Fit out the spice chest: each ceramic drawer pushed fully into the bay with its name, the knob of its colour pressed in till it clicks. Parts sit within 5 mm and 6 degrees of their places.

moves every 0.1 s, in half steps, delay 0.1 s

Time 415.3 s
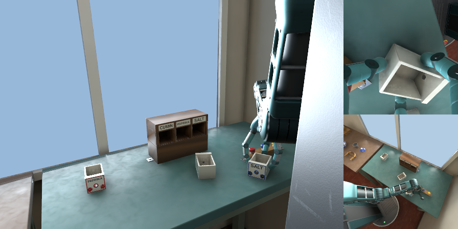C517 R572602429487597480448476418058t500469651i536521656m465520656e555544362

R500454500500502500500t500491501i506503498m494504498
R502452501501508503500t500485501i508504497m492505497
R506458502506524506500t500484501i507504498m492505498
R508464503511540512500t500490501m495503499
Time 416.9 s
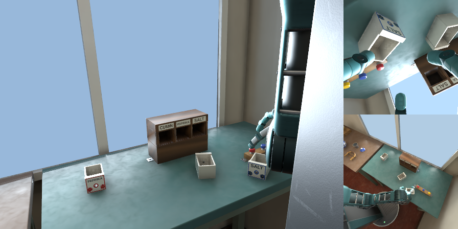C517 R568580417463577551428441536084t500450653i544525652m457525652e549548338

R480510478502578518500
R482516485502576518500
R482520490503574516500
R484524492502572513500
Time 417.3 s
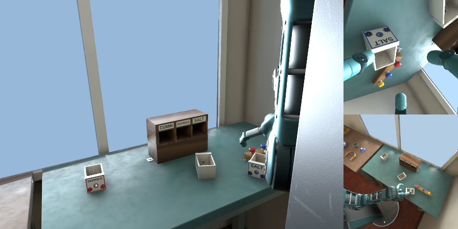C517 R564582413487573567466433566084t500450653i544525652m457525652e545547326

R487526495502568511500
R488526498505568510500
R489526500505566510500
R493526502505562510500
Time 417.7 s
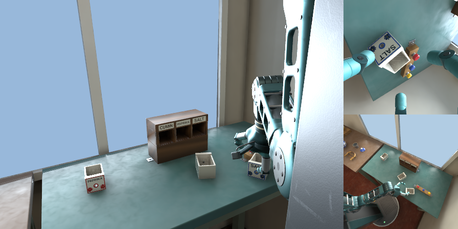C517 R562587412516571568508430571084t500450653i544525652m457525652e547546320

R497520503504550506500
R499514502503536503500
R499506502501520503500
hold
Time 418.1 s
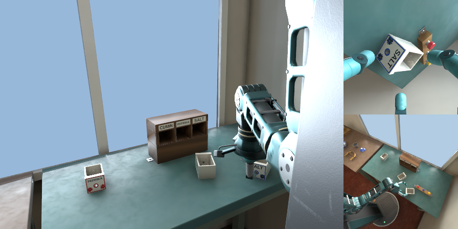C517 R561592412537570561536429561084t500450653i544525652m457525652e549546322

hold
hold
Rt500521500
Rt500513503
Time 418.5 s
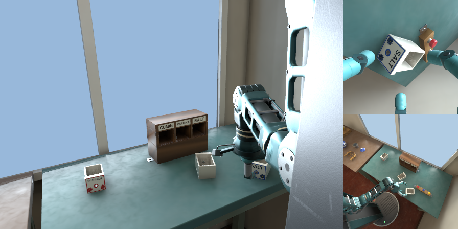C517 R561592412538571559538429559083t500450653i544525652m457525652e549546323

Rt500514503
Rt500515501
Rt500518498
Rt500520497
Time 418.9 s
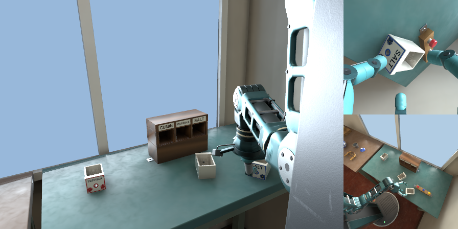C517 R561592412538571559538429560069t500472655i544525652m457525652e549546323

hold
hold
hold
hold
R502520501
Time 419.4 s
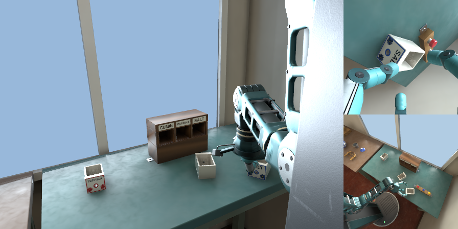C517 R561592412538571559538429560058t500488653i544525652m457525652e549546323

R504538501
R504548506500502500500
R506546508
R509542512
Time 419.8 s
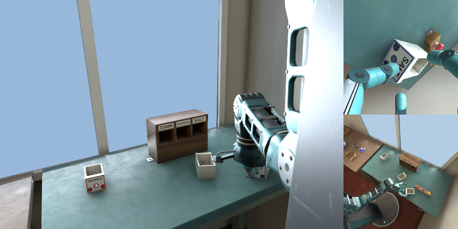C517 R562598412539571559538429559058t500488653i544525652m457525652e549546323

R509534512
R504520508
R501506503
hold
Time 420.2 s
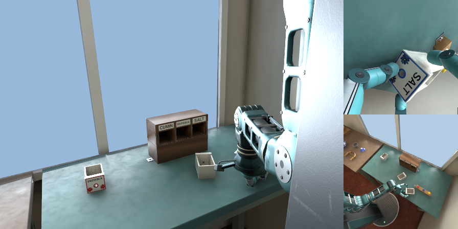C517 R563606415539571559539429559058t500488653i544525652m457525652e549547325

hold
hold
Rt500504500i492495500m510494501
Ri487493501m512493501
Ri488493501m512493501
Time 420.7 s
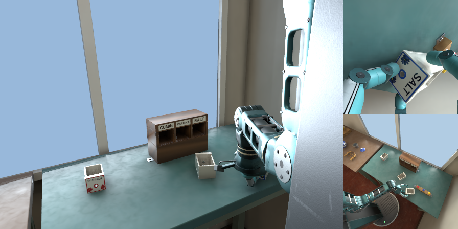C517 R563605415539571559539429559052t500489653i540523652m460523652e549547325

Rt500504499i488493500m512493500
Ri487492499m513493499
Rt500504498i486492498m514492498
R500502500
Rt500502498
Rt500499499
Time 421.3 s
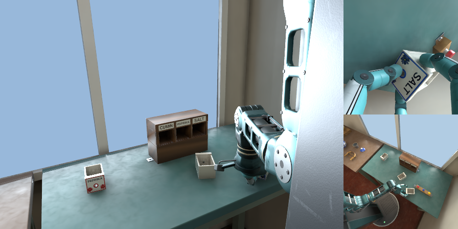C517 R563605415539570559539429559039t500494651i534520655m467519655e549547325

Rt500497500
hold
Rt500499501
R500500500
R500488500500496500500
R497474501500490500500
R488464509502476501500
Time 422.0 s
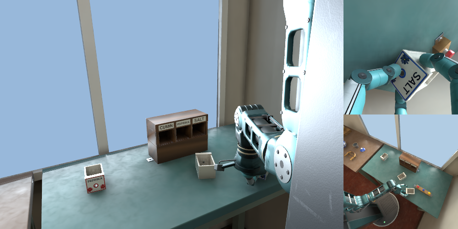C517 R563604415538571560538429559041t500491652i534520655m467519655e549547325

R474458520503460499500t500500501
R455452537504444499500
R440448555504436501500
R436450567503434503500
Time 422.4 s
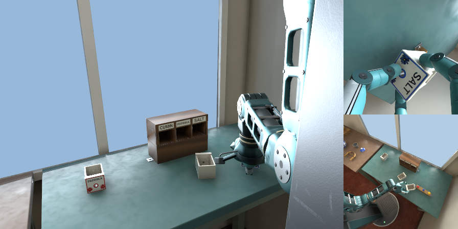C517 R557596419521570569521428567041t500492653i534520655m467519655e549547325

R437456571504432501500
R440468568502434501500
R443480558499440497500
R458494542497452497500
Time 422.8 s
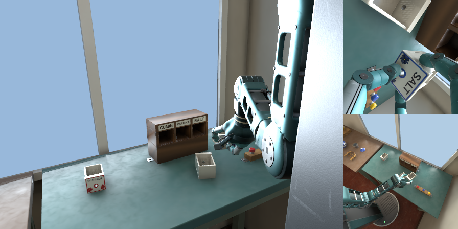C517 R543587434485568571488427568041t500492653i534520655m467519655e549548340

R474504527498464495500
R489506513499480497500
hold
hold
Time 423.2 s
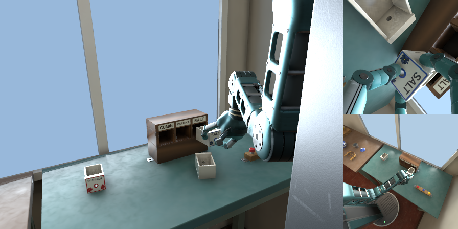C517 R536587440468571563468429563041t500492653i534520655m467519655e549547350

hold
R494500511506502502500
R488500521508502503500
R486498527506500502500
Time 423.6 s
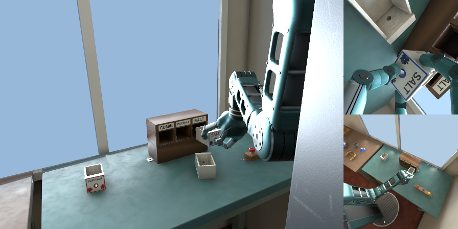C517 R536587441468570564469428562041t500492653i534520655m467519655e549547350

R486498527
R486500529
R485500531
R482500532
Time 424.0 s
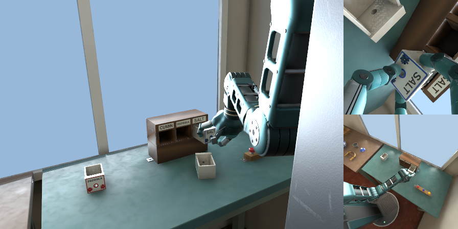C517 R533587447467568566469426560041t500492653i534520655m467519655e548546355

R482500534
R482500534
R486500529
R490500516
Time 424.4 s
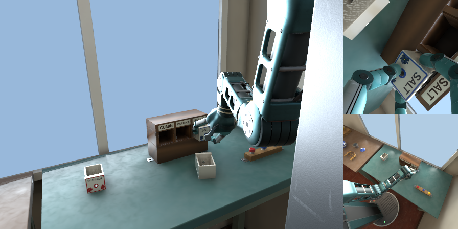C517 R529587454467568566469427561041t500492653i534520655m467519655e547544362

hold
R501498498
hold
hold
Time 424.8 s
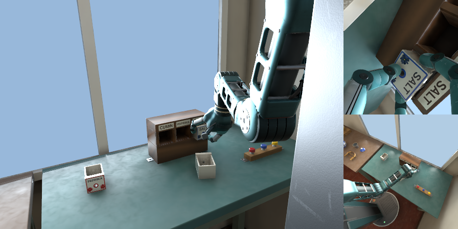C517 R528587456467568566469427561041t500492653i534520655m467519655e546543364

hold
Rt500493500i513507500m487507500
Rt500490500i516509500m484509500
Rt500489500i517510500m483510500
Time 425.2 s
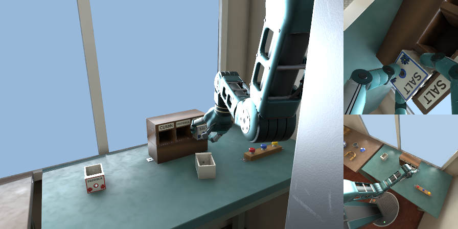C517 R528587456467568566469426560047t500489653i537521655m464521655e546543364

Rt500499500i508505499m492505499
R500502500t500504500i498499498m501499498
Rt500506500i495497498m505497498
Ri495497498
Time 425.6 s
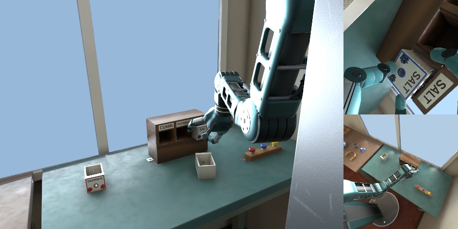C517 R528587456467568566469426560065t500485653i547527654m453527654e546543363

Rm502499499
hold
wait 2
R510500482
R521500465500502500500
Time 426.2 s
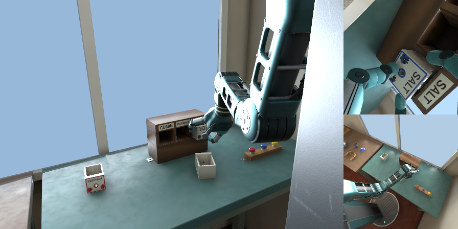C517 R528587456467568566469426560058t500487653i543525653m457525653e546543364

R534504463502510501500
R545506474504518501500
R548508491506522502500
R538510511506522502500
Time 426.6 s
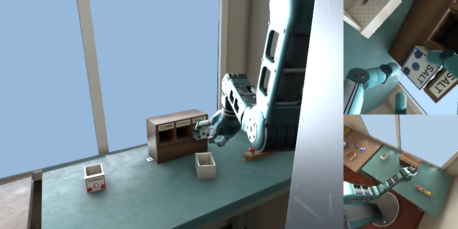C517 R535588450471567569474425561058t500487653i543525653m456525653e548546356

R516506527504516501500
R497502533502510501500
R486500533
R484500528
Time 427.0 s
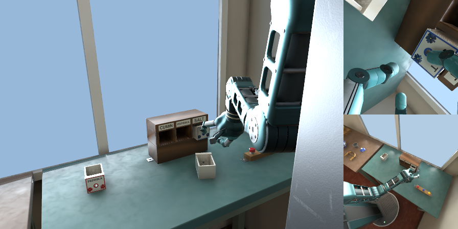C517 R539589454479564574482423562058t500487653i543525652m456525653e548545357

R488500523i501501500
R491500518
R493500513i503501501
Ri505503502
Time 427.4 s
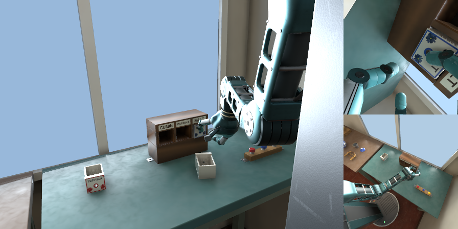C517 R537589459479564574482423562057t500487653i541524652m456525653e548544362

Ri508505502
Ri510506502
R500500506t500488500i487492500m515491500
R503500497500500500500t500476500i489494500m510494500
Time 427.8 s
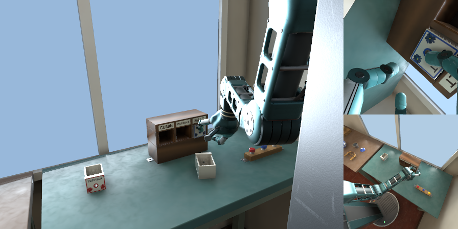C517 R536589459479564574482423562057t500487653i541524653m456525653e548544362

R508500488501494498500t500472499i493496499m503498499
R512500479501478492500t500473499i507504499m492505499
R512496477503460486500i511506500
R507492475507442481500
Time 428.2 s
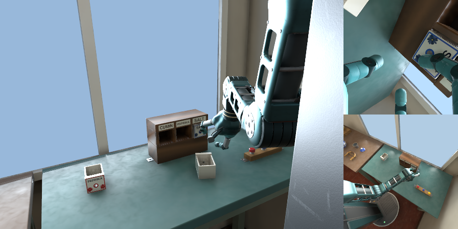C517 R538589457475564572476423560065t500459653i534520652m463521652e548545359

R504488472508432477500i505503500
R499486472507428475500
R495484473507426473500
R490482475509424474500
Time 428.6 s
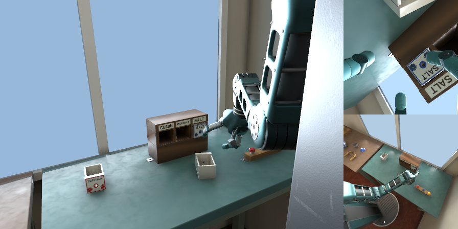C517 R538587450454567559441428536082t500450652i543525653m457525652e550545358

R487484476509426474500
R486484478509426474500
R484488479508426471500
R481490483511426470500
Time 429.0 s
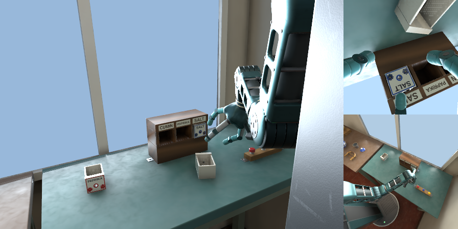C517 R535584445442574534420441493083t500450652i543525653m457525652e550545359

R478492484511426470500
R479496486511426468500
R477500488514428467500
R476502489514430467500
